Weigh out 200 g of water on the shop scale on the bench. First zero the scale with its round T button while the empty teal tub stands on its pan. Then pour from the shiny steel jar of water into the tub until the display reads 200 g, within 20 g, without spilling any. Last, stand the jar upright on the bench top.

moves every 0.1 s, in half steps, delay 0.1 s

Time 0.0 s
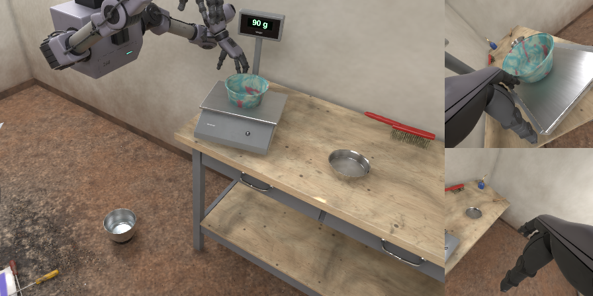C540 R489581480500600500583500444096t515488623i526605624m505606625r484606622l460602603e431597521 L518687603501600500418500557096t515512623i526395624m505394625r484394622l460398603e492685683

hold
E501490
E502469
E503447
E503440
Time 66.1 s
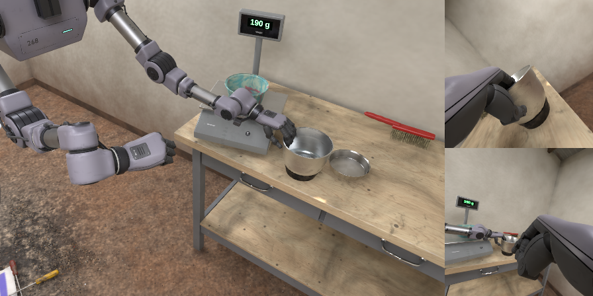C540 R469654431537571560581443517000t521544580i520547624m505544574r489540566l473538560e375653449 L563704501546585475428553546019t515469623i522433624m505437624r488435622l465422609e451660556

Lt500505501i500497501m500496501l500498500
Li500502500l500499500
L500492500t500505500i500499500m500497500r500496500l499497500
L498476500t500508500i501494500m500493500r499493500l499494500
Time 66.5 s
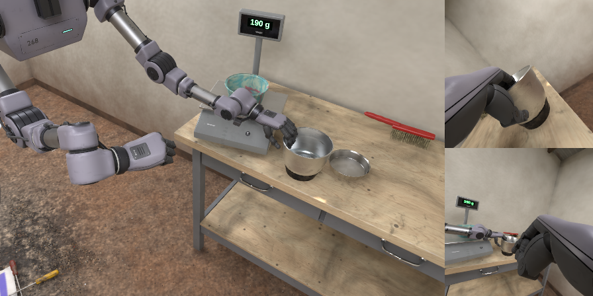C540 R469654431537571560581443517000t521544580i520547624m505544574r489540566l473538560e375653449 L563703501546585475428553546033t515476624i523427625m505429625r487429621l465419609e451661556

L494460502t500509500i501493500m500492500r499492500l499495501
L492446504t500506500i500496500l500498501
L486436504t500501500i500501500m500499500r500499500
L478430507t500503500i500498500m500497500r500497500l499497499
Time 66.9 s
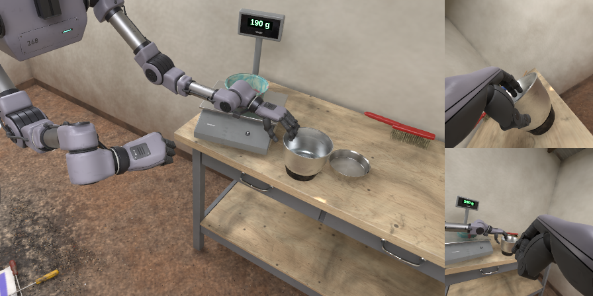C540 R469654431537571560581443517000t521544580i520547624m505544574r489540566l473538560e375653449 L562694502546585475428553546049t515485624i523421625m505421626r486421621l464413610e449663558

L464428513t500506500i501495500m500494500r499494500l499495498
L449424520
L445428520t500503500l500498499
L452440515
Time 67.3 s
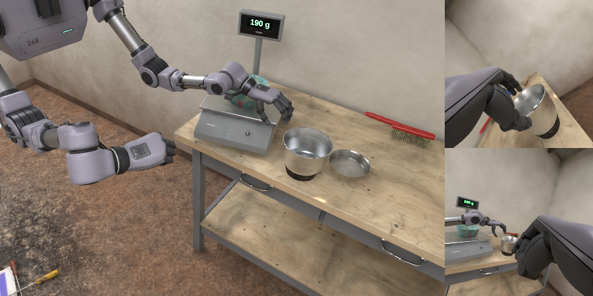C540 R469654431537571560581443517000t521544580i520547624m505544574r489540566l473538560e375653449 L553677505547585475429553546059t515490624i524417625m505416626r486416621l463412609e444669563

L468460509l500499500
L486482504
Ll500499500
Ll500501500
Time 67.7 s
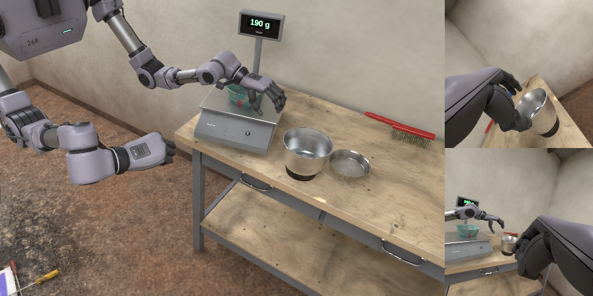C540 R469654431537571560581443517000t521544580i520547624m505544574r489540566l473538560e375653449 L547671507547585475428553546060t515491624i524416625m505415626r486415621l463412609e441672565

Ll500499500
Ll500500499
hold
Ll500502500
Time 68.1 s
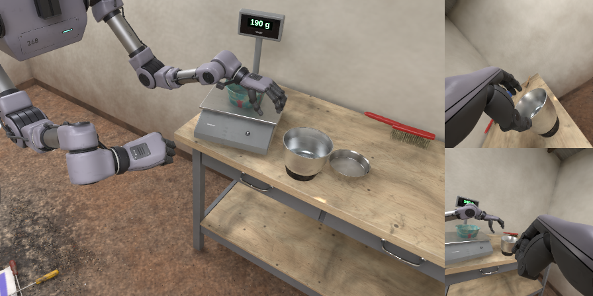C540 R469654431537571560581443517000t521544580i520547624m505544574r489540566l473538560e375653449 L547671507546585475428553546060t515491624i524416625m505415626r486415621l463413609e441672565

Ll501503501
hold
Ll500501500
hold
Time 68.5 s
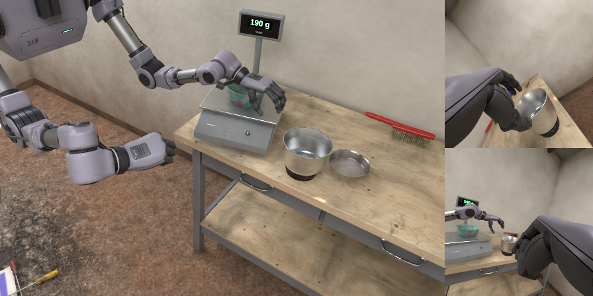C540 R469654431537571560581443517000t521544580i520547624m505544574r489540566l473538560e375653450 L548671507546585475428553546060t515491624i524416625m505415626r486415621l464415610e441672565

hold
hold
hold
hold
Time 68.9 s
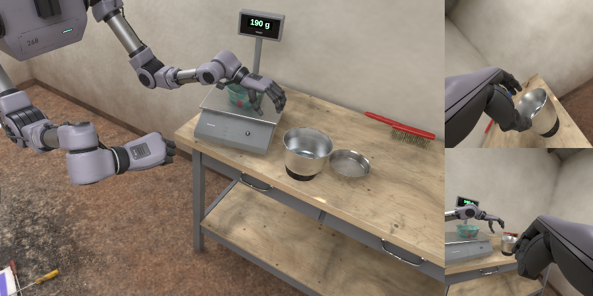C540 R469654431537571560581443517000t521544580i520547624m505544574r489540566l473538560e375653450 L548671507546585475428553546060t515491624i524416625m505415626r486415621l464415609e441672565

hold
hold
hold
hold
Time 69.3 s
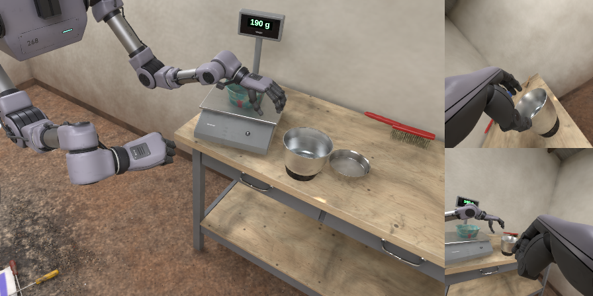C540 R469654431537571560581443517000t521544580i520547624m505544574r489540566l473538560e375653450 L548671507546585475428553546060t515491624i524416625m505415626r486415621l464415609e441672565

done
